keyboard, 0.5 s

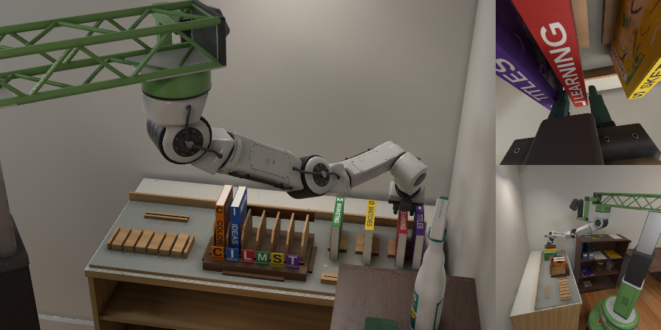R 446 1136 1801, 10 85 52, -98 0 19, 35. Base. Camera 1260, 0 48 88, 100 0 0

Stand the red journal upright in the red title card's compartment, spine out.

> a1 x35
